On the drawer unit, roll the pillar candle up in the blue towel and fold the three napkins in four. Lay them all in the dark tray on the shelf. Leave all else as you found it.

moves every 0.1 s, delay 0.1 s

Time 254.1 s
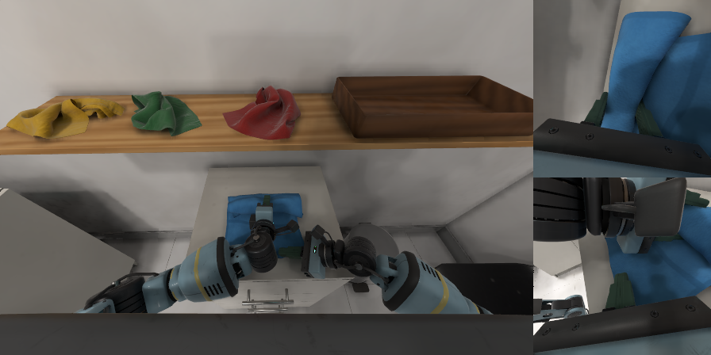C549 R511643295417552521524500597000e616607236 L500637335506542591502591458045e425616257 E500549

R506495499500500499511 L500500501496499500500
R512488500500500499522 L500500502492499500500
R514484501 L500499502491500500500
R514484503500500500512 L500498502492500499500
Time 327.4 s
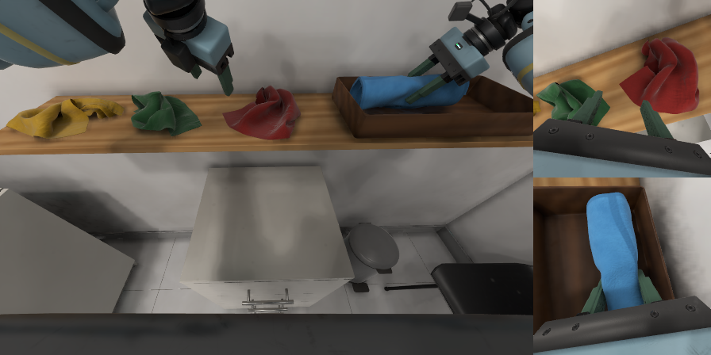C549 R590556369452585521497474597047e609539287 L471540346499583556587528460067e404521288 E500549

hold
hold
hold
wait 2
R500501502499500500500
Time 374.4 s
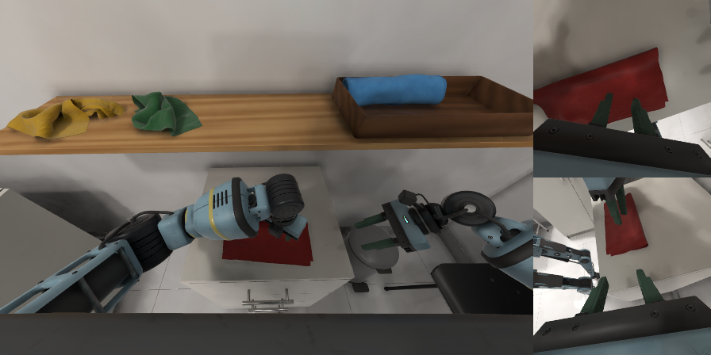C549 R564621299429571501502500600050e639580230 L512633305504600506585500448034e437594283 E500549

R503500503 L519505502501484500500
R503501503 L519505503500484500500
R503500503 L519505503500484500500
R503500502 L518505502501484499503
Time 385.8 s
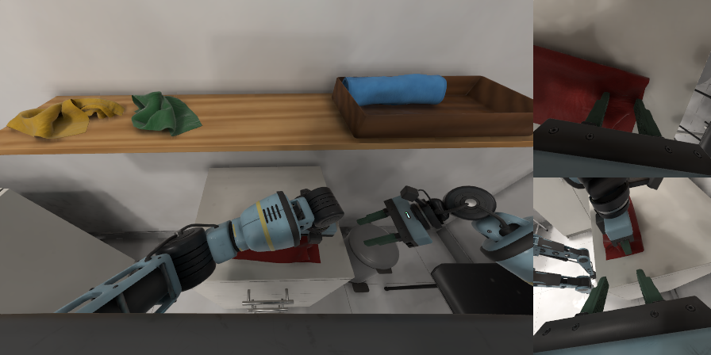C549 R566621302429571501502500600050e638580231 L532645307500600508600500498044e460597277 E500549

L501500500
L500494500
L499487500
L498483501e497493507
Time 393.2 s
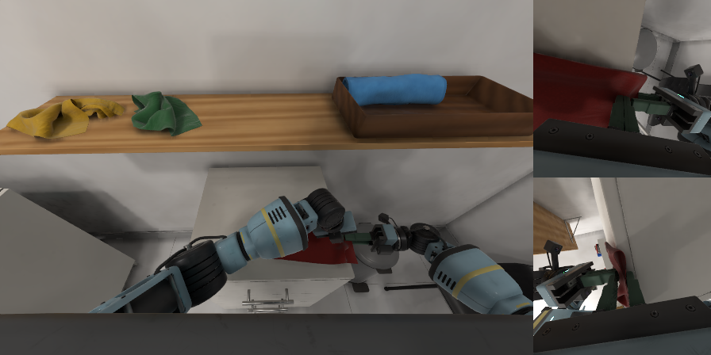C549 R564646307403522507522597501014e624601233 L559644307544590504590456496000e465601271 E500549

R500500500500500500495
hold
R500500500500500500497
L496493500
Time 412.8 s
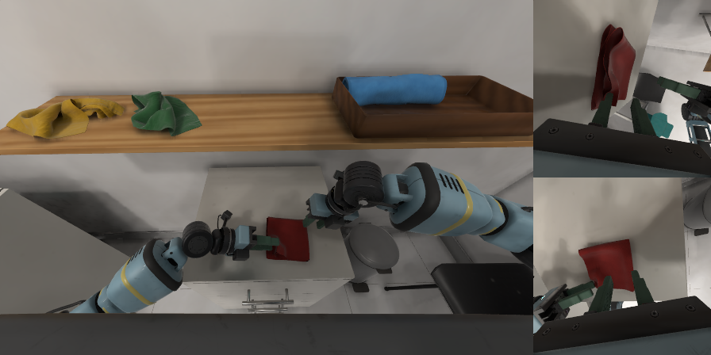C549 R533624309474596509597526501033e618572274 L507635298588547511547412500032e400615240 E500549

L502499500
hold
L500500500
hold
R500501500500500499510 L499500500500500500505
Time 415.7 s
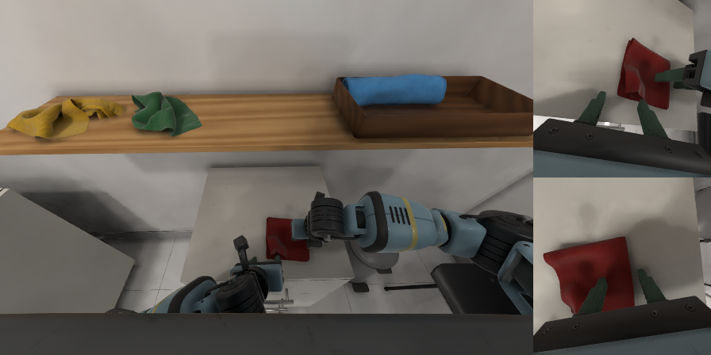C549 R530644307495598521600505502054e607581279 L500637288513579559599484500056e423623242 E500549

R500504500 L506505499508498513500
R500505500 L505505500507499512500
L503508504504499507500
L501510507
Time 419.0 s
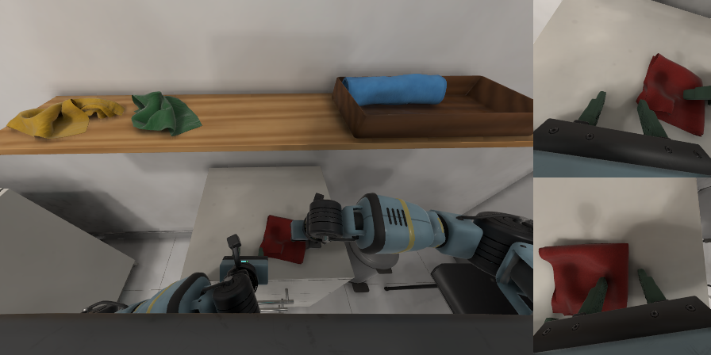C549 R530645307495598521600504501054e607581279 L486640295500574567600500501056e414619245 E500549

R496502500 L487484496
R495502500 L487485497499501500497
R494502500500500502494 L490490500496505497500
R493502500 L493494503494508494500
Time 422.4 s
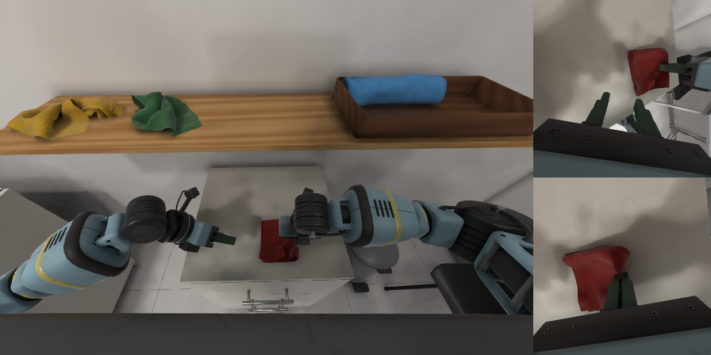C549 R521637306496598521600503501002e599580284 L472626298557581515578453458043e378594247 E500549

R490479498500500498500 L500500500
R491479498
R491478498500500499500
R494477498501500499500
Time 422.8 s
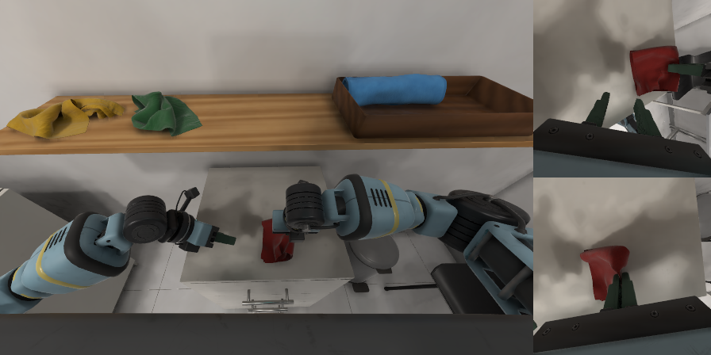C549 R517628306499598521600501501002e594577288 L472626298557581515578453458043e378594247 E500549

R497476498
R498476497502500500500
R498476497502500500500e498486506
R499475497502500500500e497484507
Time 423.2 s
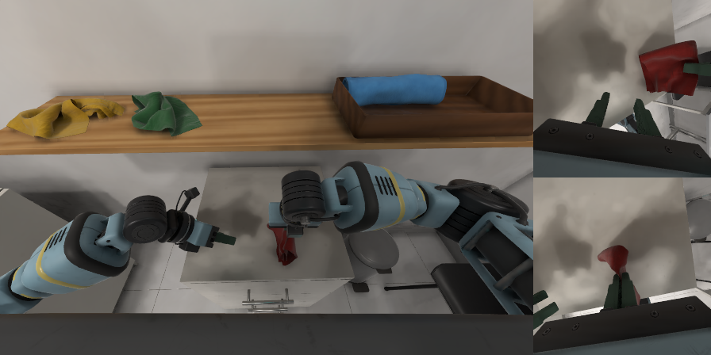C549 R515618305499597523600500501002e592573291 L472626298557581515578453458043e378594247 E500549

R498476498502500500500e498481507
R499486498e498486505
hold
hold
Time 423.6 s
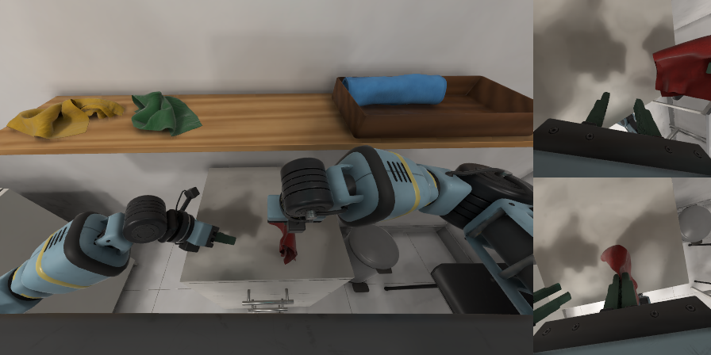C549 R514608304499597526600500501002e591566293 L472626298557581515578453458043e378594247 E500549

hold
hold
hold
hold
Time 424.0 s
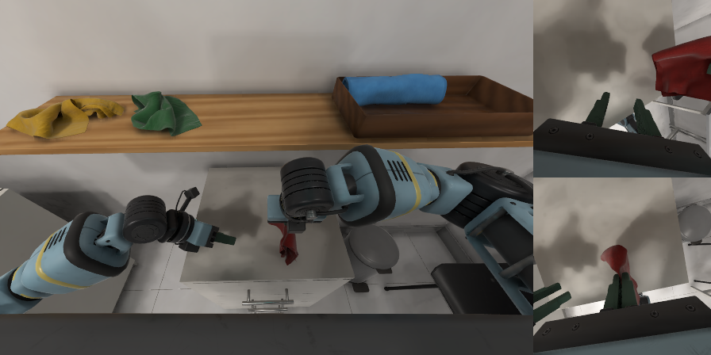C549 R514608304499597526600500501002e591565293 L472626298557581515578453458043e378594247 E500549

hold
hold
hold
hold
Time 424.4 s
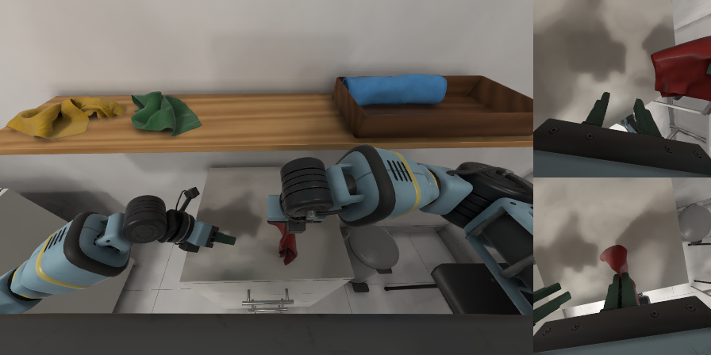C549 R514608304499597526600500501002e591565293 L472626298557581515578453458043e378594247 E500549

hold
hold
hold
hold
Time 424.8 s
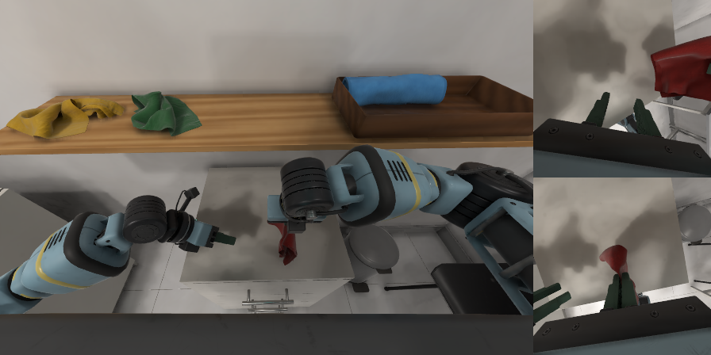C549 R514608304499597526600500501002e591566293 L472626298557581515578453458043e378594247 E500549

hold
hold
hold
hold
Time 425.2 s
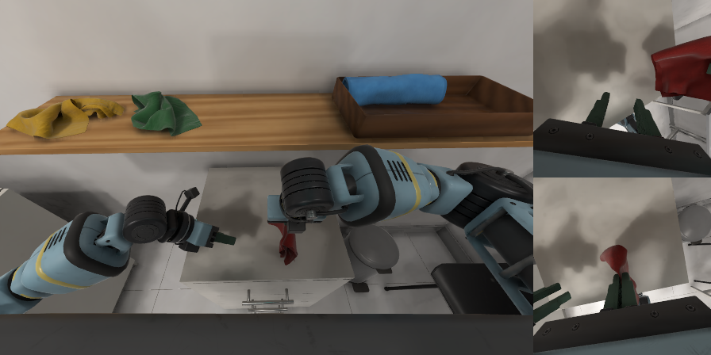C549 R514608304499597526600500501002e591566293 L472626298557581515578453458043e378594247 E500549

R507487499502500500500e509482501
R515474498503500501500e517471500
R518468498e520474497
R518469498501500501500e518482495
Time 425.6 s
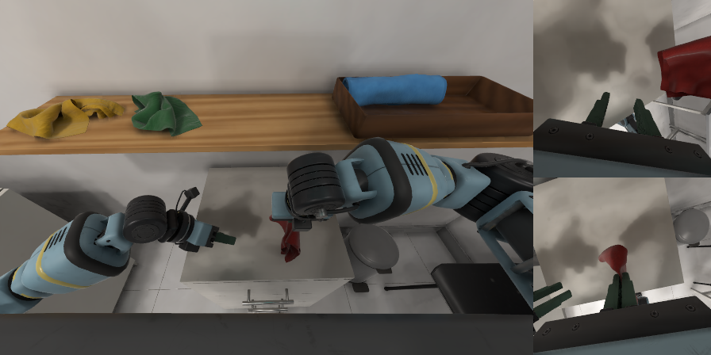C549 R517603303499596528600501501002e594559293 L472626298557581515578453458043e378594247 E500549

R517468499502500501500e519478494
R517470498502500501500e519470493
R517469498502500501500e521470491
R518469498502500501500
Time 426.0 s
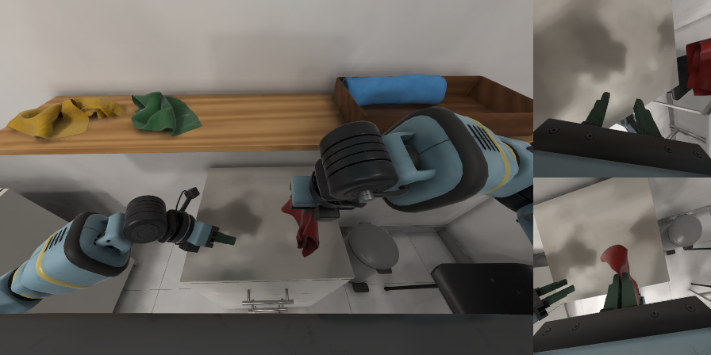C549 R525589303497595531600503501002e602549291 L472626298557581515578453458043e378594247 E500549

R518469498502500501500
R518470498502500501500
R519469499
R521468500501500499500e520477484
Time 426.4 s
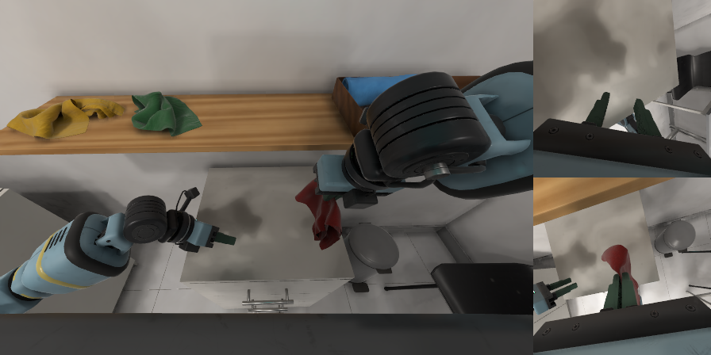C549 R533576302495594534600505501002e611541286 L472626298557581515578453458043e378594247 E500549

R523468501501500499500e520472480
R523468500501500499500e518476480
R523468500501500499500
R523468501501500498500e513483482
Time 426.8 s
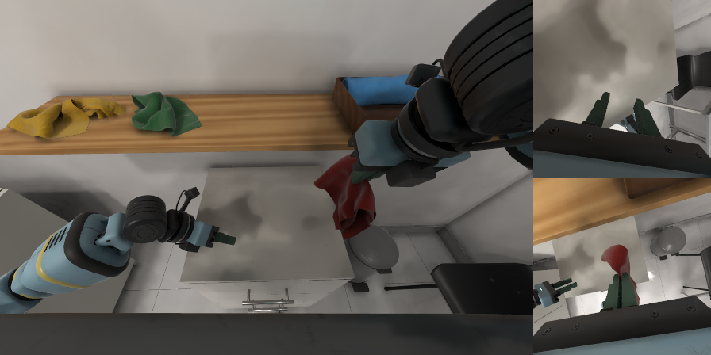C549 R542562302495593535600504502002e619531278 L472626298557581515578453458043e378594247 E500549

R523467501e513479479
R523467500e512483480
R523468500501500499500e511483479
R522468501501500498500e509483481
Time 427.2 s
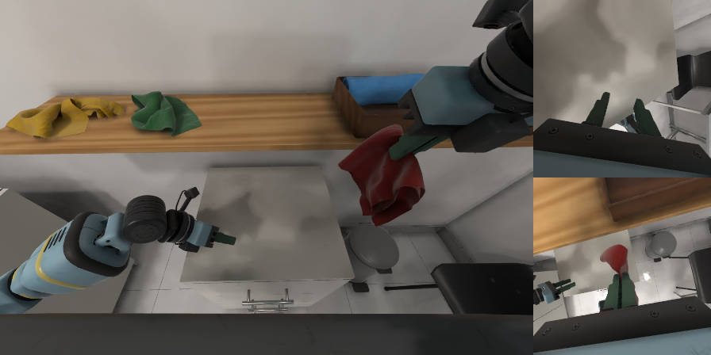C549 R554546302497593536600503502002e626521268 L472626298557581515578453458043e378594247 E500549

R522468501
R523468501501501499500
R525473505e507491484
R526477509500500499500e507492484
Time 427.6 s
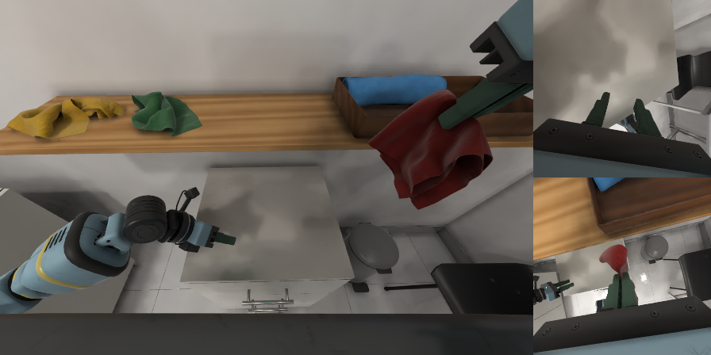C549 R562533303499593537600501501002e628518263 L472626298557581515578453458043e378594247 E500549

R527478510e506496488
R527479511
R527478511
R527479511
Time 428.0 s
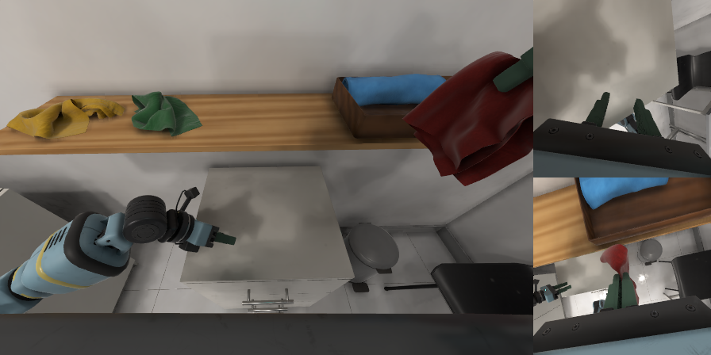C549 R575523308499593537600500502002e631516257 L472626298557581515578453458043e378594247 E500549

R527478510
R527480511e501495494
R526488515501500499500
R525496519501500498500
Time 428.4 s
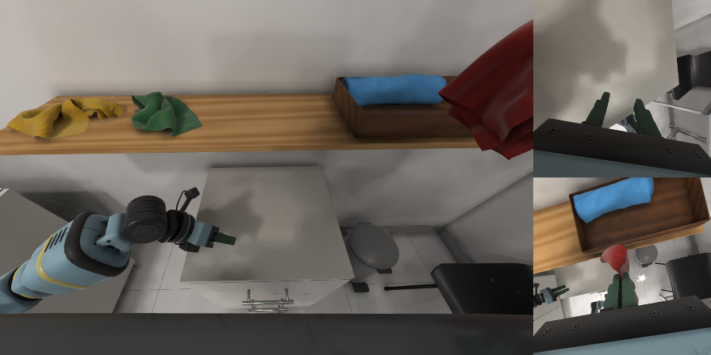C549 R586515312499593537600500501002e631515256 L472626298557581515578453458043e378594247 E500549

R526500522500500497500
R526500523500500497500
R526500522500500497500
R526500521501500497500
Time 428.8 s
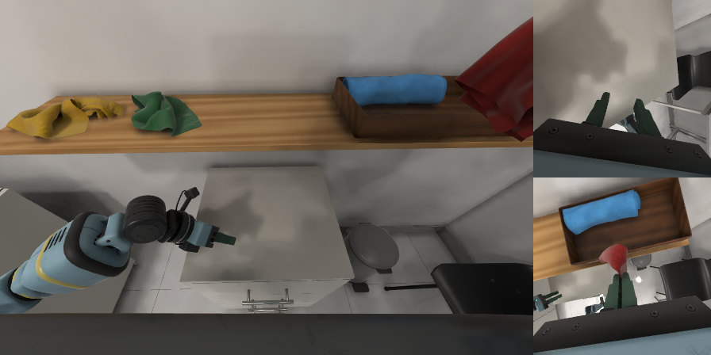C549 R597513320502593537600497502002e631515257 L472626298557581515578453458043e378594247 E500549

R526500521501500497500
R526500522501500497500
R525500522500501497500
R525500521500501496500e494494505
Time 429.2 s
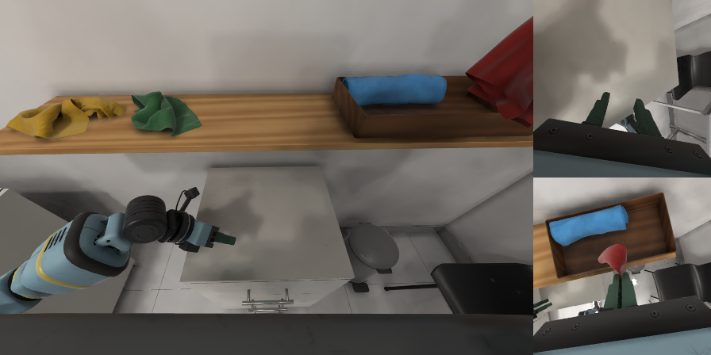C549 R609513330506592538600493502002e630515259 L472626298557581515578453458043e378594247 E500549

R524501519500500496500
R522501517500500496500
R521502516500500497500
R521503516499500497500
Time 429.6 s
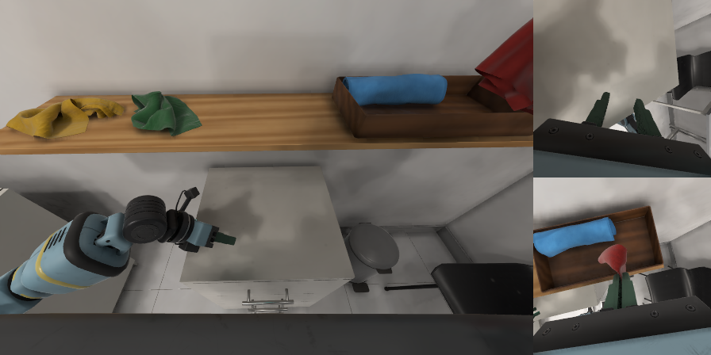C549 R620514339512592537599487501002e626513262 L472626298557581515578453458043e378594247 E500549

R521503516499500496500
R521503517499500496500
R521503516500501496500
R520503516500501496500
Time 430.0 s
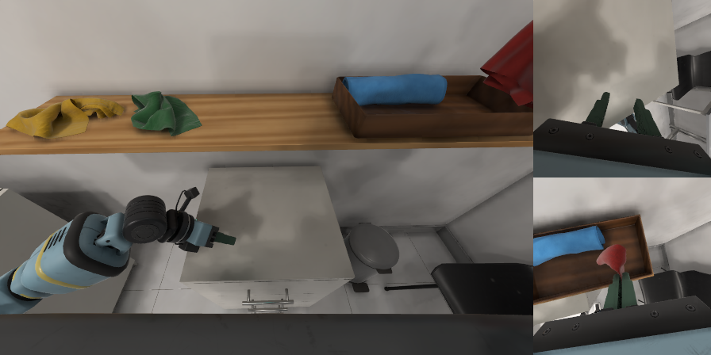C549 R628515345515592535598483502002e623512265 L472626298557581515578453458043e378594247 E500549

R515503512499500497500
R509504508499500498500
R507504506500500498500
R507504505500500498500
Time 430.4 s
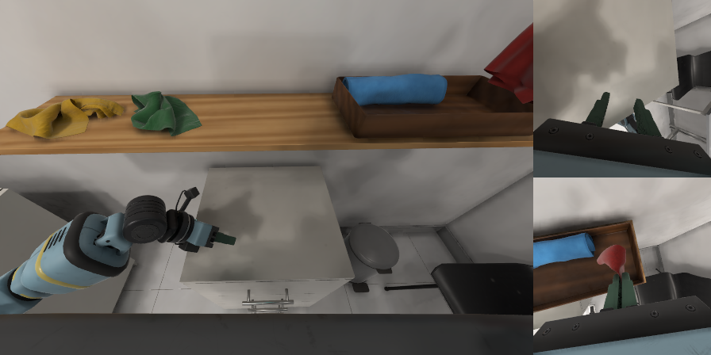C549 R635517350520592534598479502002e619511269 L472626298557581515578453458043e378594247 E500549

R507504506
R506505506499500498500
hold
R501501501
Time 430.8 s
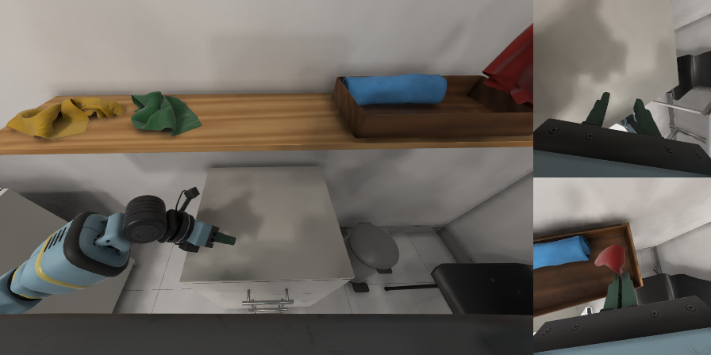C549 R638519353522592533597476502002e618511271 L472626298557581515578453458043e378594247 E500549

hold
hold
hold
hold
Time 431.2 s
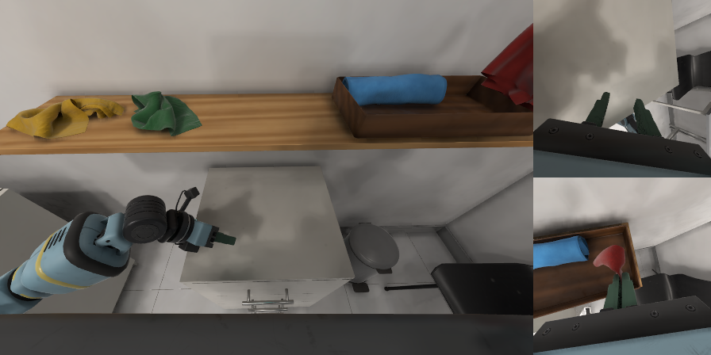C549 R638519353522592533597476502002e618511271 L472626298557581515578453458043e378594247 E500549

hold
hold
hold
hold
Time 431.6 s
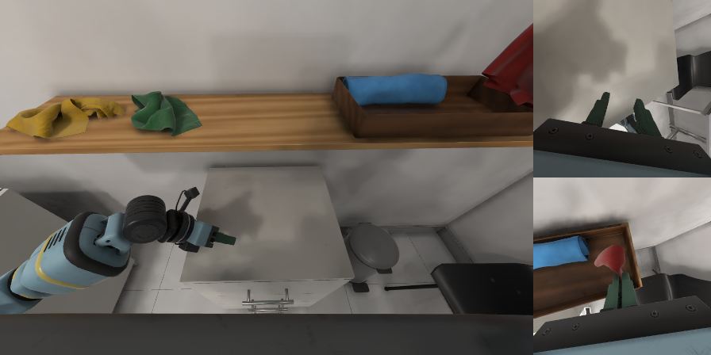C549 R638519353522592533597476502002e618511271 L472626298557581515578453458043e378594247 E500549

hold
hold
hold
hold
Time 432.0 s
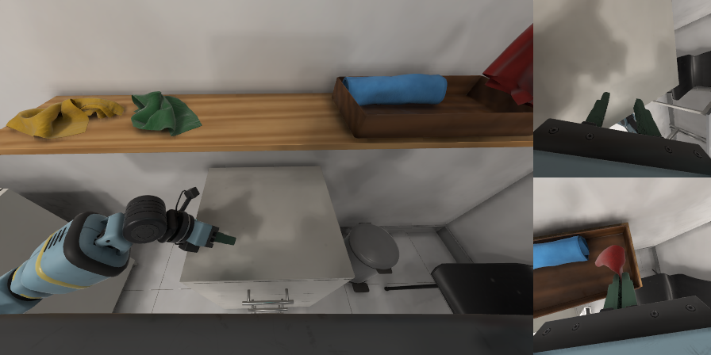C549 R638519353522592533597476502002e618511271 L472626298557581515578453458043e378594247 E500549

hold
hold
hold
hold
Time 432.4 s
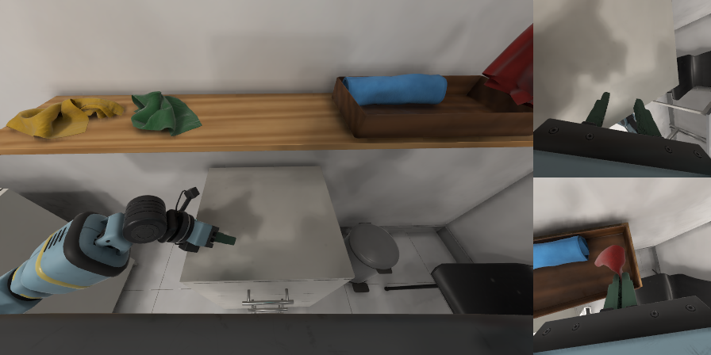C549 R638519353522592533597476502002e618511271 L472626298557581515578453458043e378594247 E500549

hold
hold
hold
R492500502500500503500
R485500503499500506500
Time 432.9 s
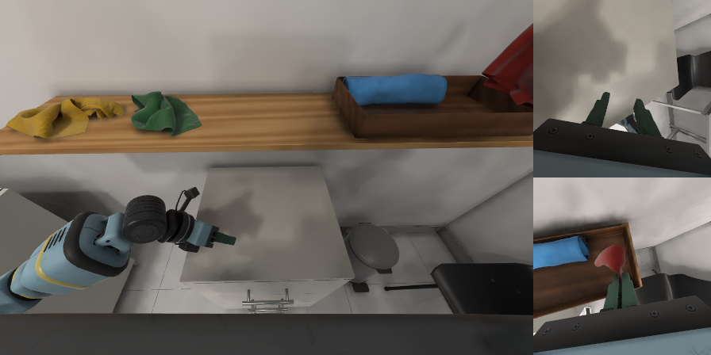C549 R638519353522592533597476502002e618511271 L472626298557581515578453458043e378594247 E500549

R481501504498500506500
R481501504499501506500
R481500504499501506500
R481500504499500507500
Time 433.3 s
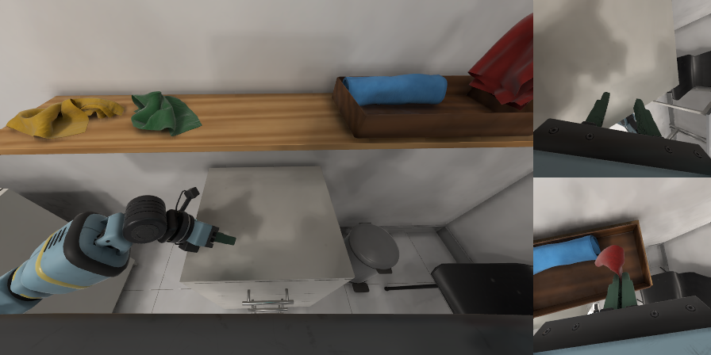C549 R631519355515594531599484501002e615510274 L472626298557581515578453458043e378594247 E500549

R481501504499500507500
R482501504499500506500
R487504503498500505500
R492507501498500504500
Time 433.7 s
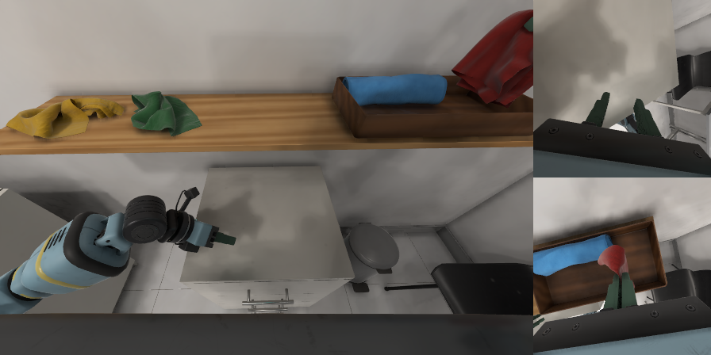C549 R623519356506595530600494501002e611510276 L472626298557581515578453458043e378594247 E500549

R495509501499500504500
R496508501499500503500
R497505500
R498501500500500501500
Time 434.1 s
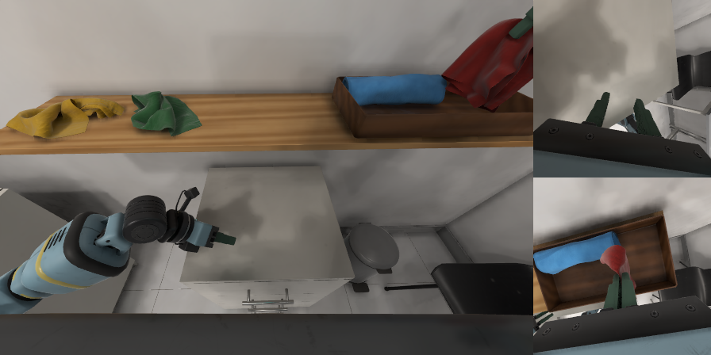C549 R620523357500596528600500501002e611511277 L472626298557581515578453458043e378594247 E500549

hold
hold
hold
hold
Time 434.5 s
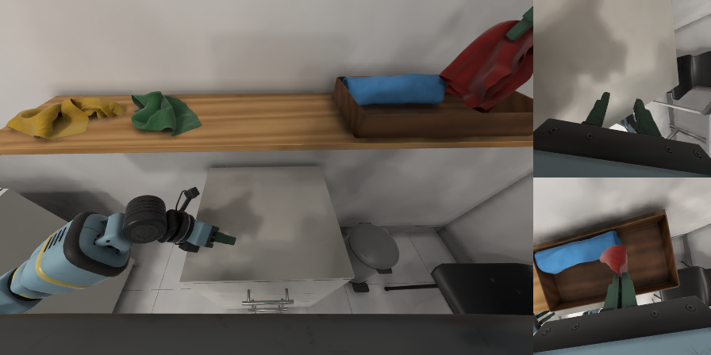C549 R619523357499596528600500501002e611512277 L472626298557581515578453458043e378594247 E500549

hold
hold
hold
hold
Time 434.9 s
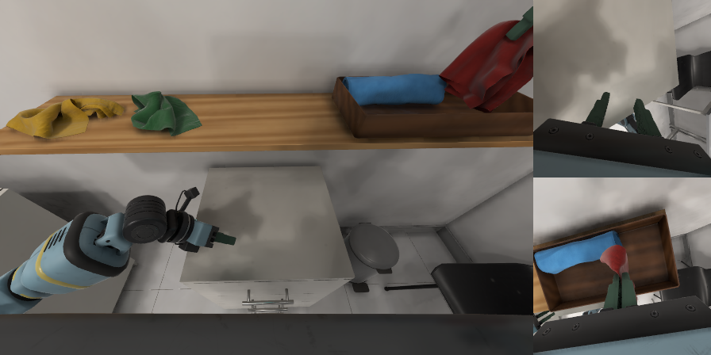C549 R619523357499596528600500501002e611512277 L472626298557581515578453458043e378594247 E500549

hold
hold
hold
hold
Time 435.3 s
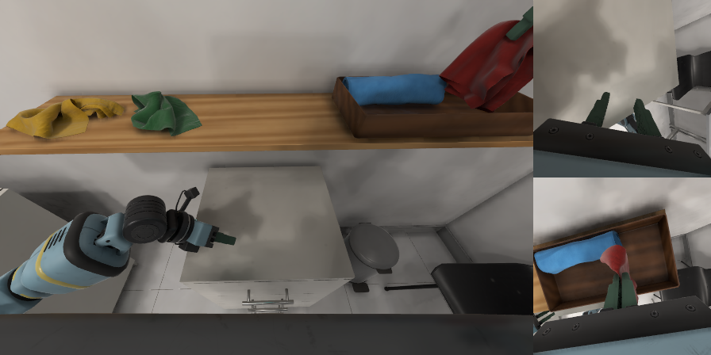C549 R619523357499596528600500501002e611512277 L472626298557581515578453458043e378594247 E500549

hold
hold
hold
hold
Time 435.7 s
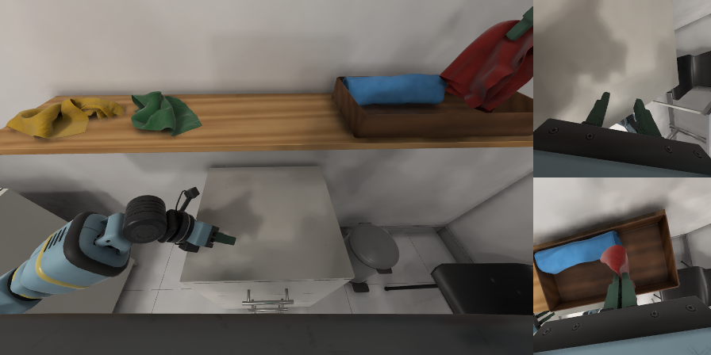C549 R619523357499596528600500501002e611512277 L472626298557581515578453458043e378594247 E500549

hold
R501500503
R502500505
R503500507
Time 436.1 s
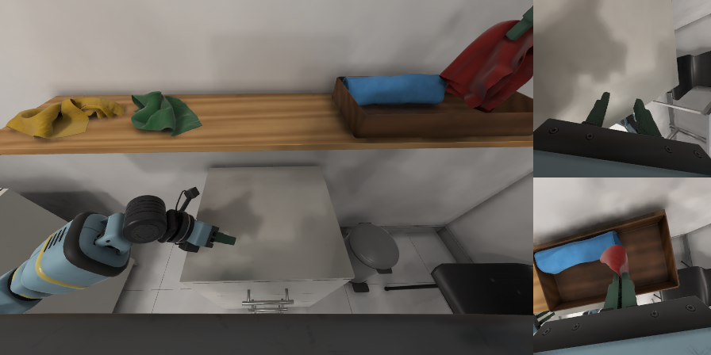C549 R620523358499596528600501501002e609511278 L472626298557581515578453458043e378594247 E500549

R503501507
R501504504
R501508501
R501510499
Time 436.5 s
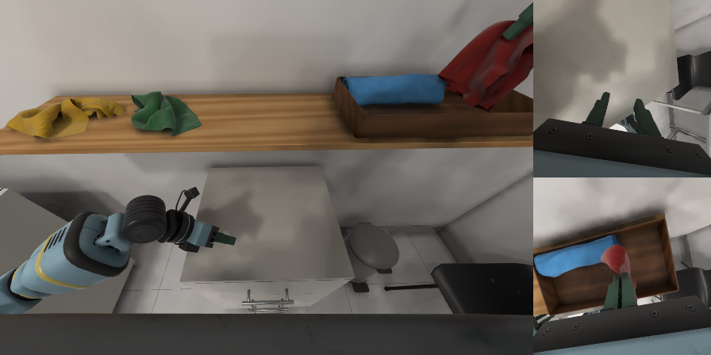C549 R621524360499596528600500501002e607510280 L472626298557581515578453458043e378594247 E500549

R500511498
R500510498
R501509497499500500500
R502508496
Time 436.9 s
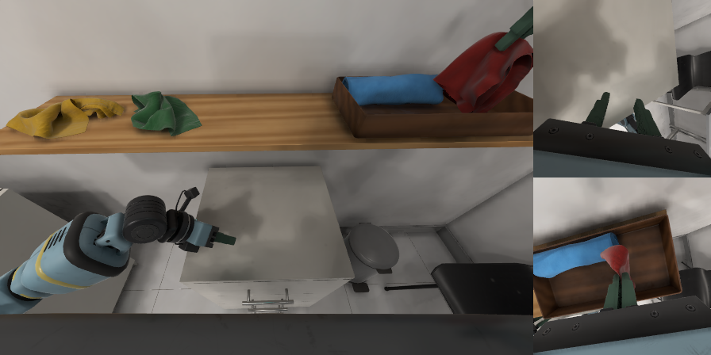C549 R621528359499596528600500501002e612514278 L472626298557581515578453458043e378594247 E500549

R502509496499500500500
R505510497499500501500
R506510499499500502500
R507509500500500503500
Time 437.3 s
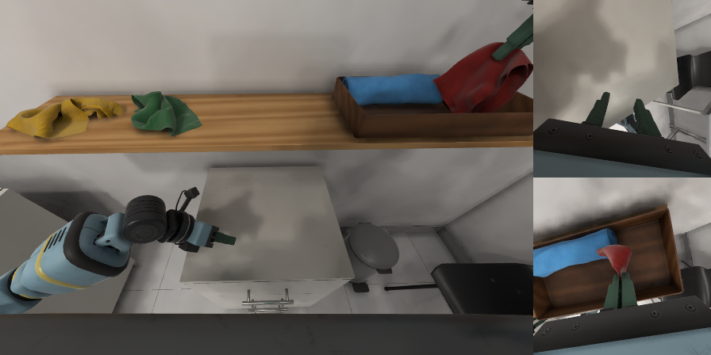C549 R622532358499596526600500501002e615517277 L472626298557581515578453458043e378594247 E500549

R508510501
R510512501500500502500
R512514501
R513514501500500501500
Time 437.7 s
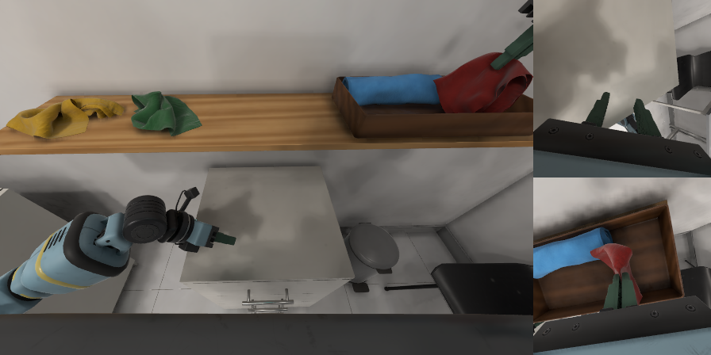C549 R626538358496596526600504501002e618520276 L472626298557581515578453458043e378594247 E500549

R513514502500500501500
R514516502
R514517502
R515518502
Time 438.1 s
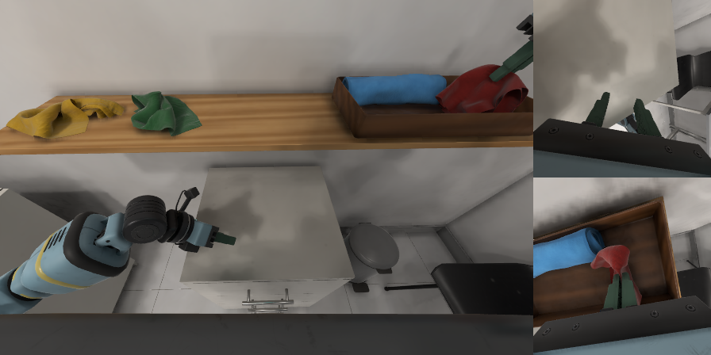C549 R631543359494596526600505501002e618522276 L472626298557581515578453458043e378594247 E500549

R514518502
R513517502500500499500
R512515502500500498500
R512514502500500498500
